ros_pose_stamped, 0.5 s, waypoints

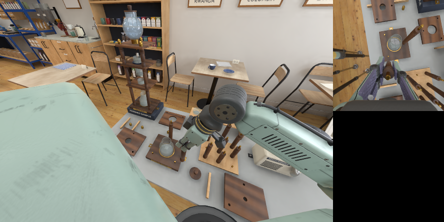R 425 194 230, -9 33 -94, 96 27 0, 20. Base. Head 48 42. Camera 212 62 615, 50 55 -67, 74 -67 0
pose: {position: {x: 0.4254, y: 0.1944, z: 0.2299}, orientation: {x: -0.596, y: -0.785, z: -0.105, w: 0.135}}
gripper: {position: 0.0203}
base: {forward: 0.0000, left: 0.0000, turn_left: 0.000}
head: {pan: 0.833, tilt: 0.730}

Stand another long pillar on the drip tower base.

pose: {position: {x: 0.3695, y: 0.3237, z: 0.2357}, orientation: {x: -0.346, y: -0.922, z: -0.062, w: 0.162}}
gripper: {position: 0.0145}
base: {forward: -0.0001, left: 0.0001, turn_left: 0.000}
head: {pan: 0.830, tilt: 0.730}
